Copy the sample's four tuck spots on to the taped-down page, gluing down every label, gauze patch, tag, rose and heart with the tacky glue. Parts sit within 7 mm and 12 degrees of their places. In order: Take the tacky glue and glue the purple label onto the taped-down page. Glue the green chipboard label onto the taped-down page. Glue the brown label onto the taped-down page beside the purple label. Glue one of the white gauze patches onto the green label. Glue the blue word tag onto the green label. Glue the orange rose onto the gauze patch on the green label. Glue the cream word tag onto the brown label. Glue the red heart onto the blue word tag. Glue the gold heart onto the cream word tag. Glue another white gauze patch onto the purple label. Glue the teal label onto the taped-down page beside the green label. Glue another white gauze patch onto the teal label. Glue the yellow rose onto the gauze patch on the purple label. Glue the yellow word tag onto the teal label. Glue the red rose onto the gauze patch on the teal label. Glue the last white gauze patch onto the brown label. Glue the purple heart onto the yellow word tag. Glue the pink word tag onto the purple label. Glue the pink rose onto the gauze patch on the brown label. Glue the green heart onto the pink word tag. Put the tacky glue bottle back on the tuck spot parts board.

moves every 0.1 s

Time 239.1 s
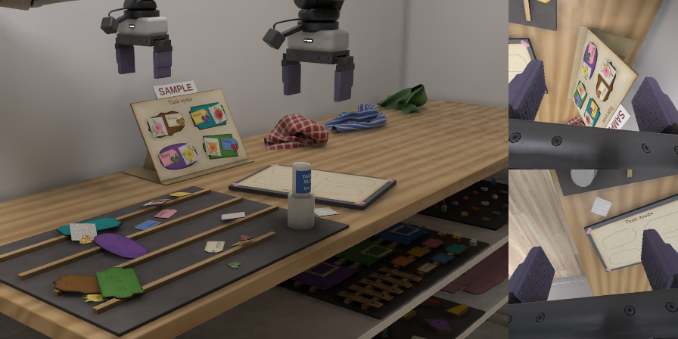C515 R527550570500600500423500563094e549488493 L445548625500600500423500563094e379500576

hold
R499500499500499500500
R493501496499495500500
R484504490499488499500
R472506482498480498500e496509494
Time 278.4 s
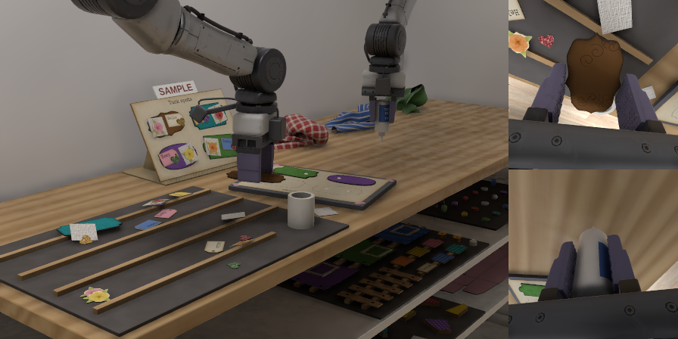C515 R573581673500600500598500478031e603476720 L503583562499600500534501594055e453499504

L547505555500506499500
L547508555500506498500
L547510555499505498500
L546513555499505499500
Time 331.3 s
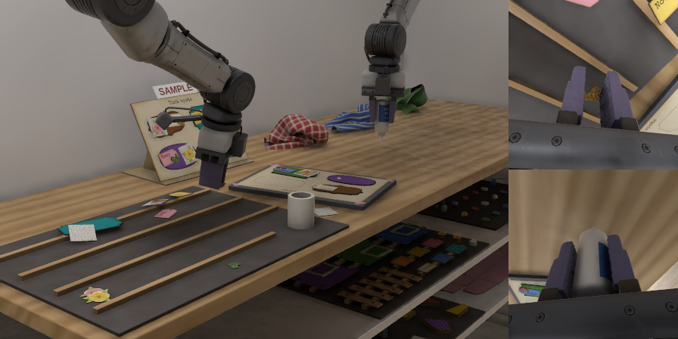C515 R573581673500600500598500478031e607477718 L483590578484598515518488598020e453503512

L558503540497478495500e540538536
L558504539497478496500
L557505540497478496500
L557507539497478497500
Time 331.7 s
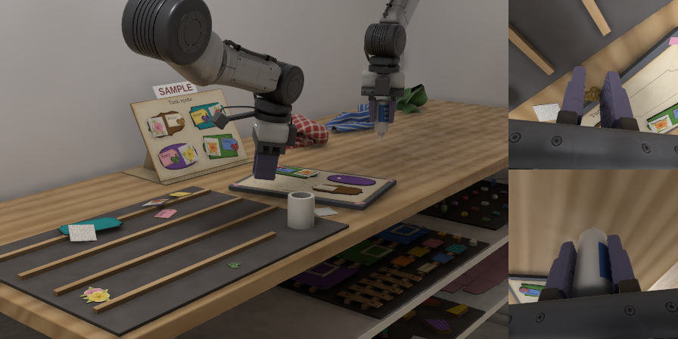C515 R573582673500600500598500478031e607476718 L507592594486599506486492599020e471518527

L555510538497479497500
L551513535497480498500
L538514525498485498500
L523514515499490499500
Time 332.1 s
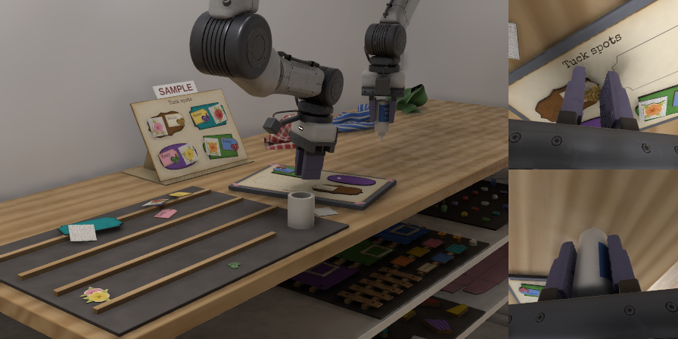C515 R573581673500600500598500478031e607477718 L527597608489599498460497592020e492525542

L508512506499495500500
L503510502
L500507500
L499504499
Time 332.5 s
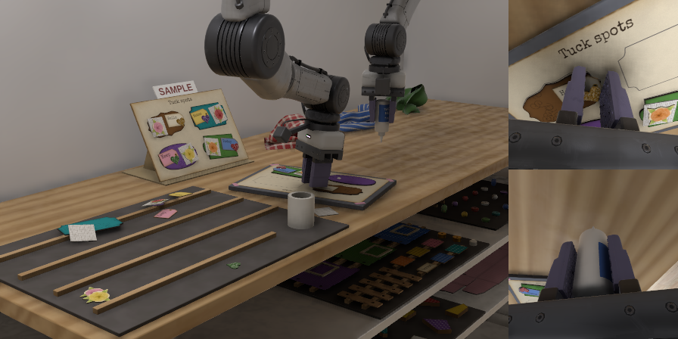C515 R573581673500600500598500478031e607476718 L529601609489599497456498590020e496525545

L500502500
L500501500
hold
hold
L500501500500500500531
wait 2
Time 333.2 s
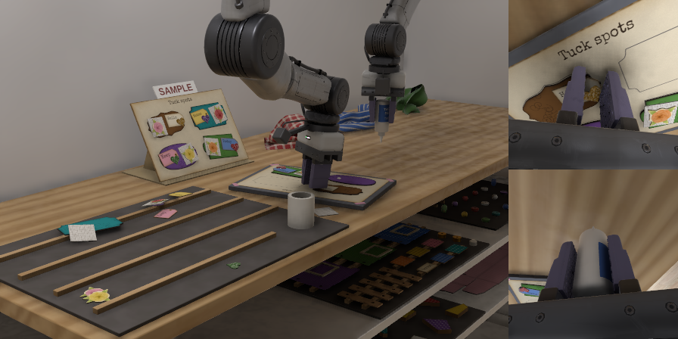C515 R573582673500600500598500478031e607476718 L529601609490599497456498590020e496525545

hold
hold
L501501497500500500500
hold
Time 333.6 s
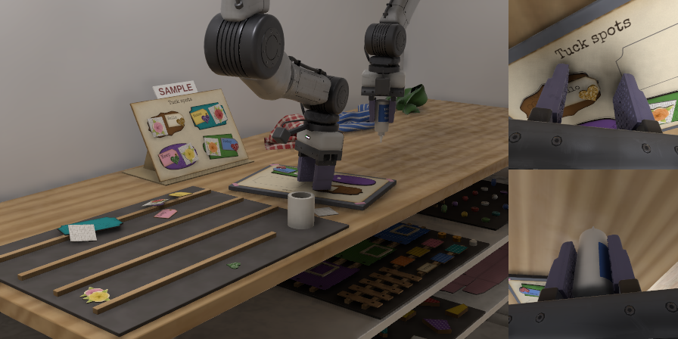C515 R573581673500600500598500478031e607476718 L529601610490599498456498590050e496525545

hold
L500498498
L500492498
L496487497501498500500
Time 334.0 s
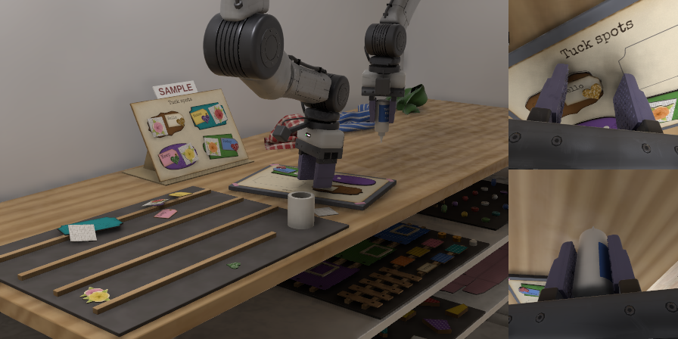C515 R573582673500600500598500478031e607476718 L529599609490599497455498590051e496525544

L489484494503494501500
L474484483504488501500
L458485471506483501500
L446488463508479501500e469485446
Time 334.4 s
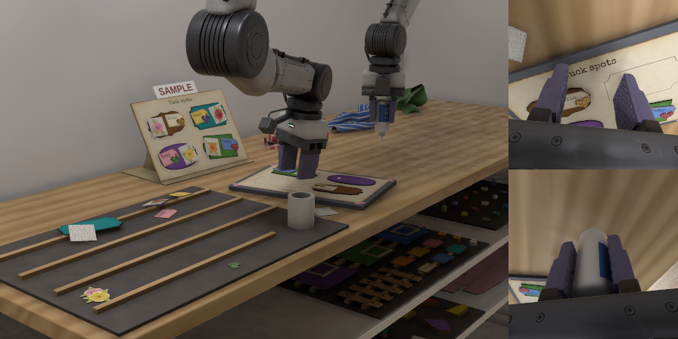C515 R573581673500600500598500478031e607476718 L517593601489599502440491579051e490523533

L443491460509477501500e469480444
L443493461510477501500e472476446
L443495461510477500500
L443496460509477499500
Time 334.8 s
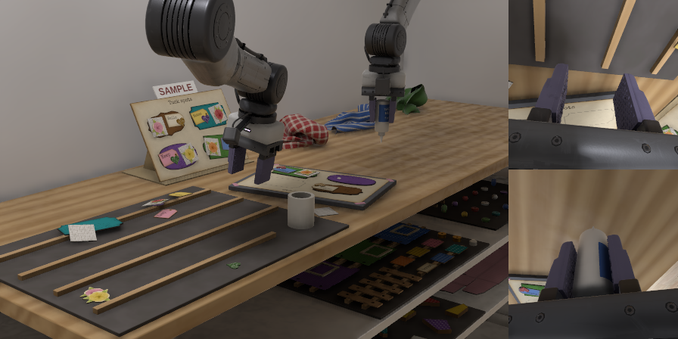C515 R573581673500600500598500478031e607476718 L494590585486598511418482554051e478514510

L442497460509478499500
L442498461510478499500
L443499461510478498500
L443500460510478497500
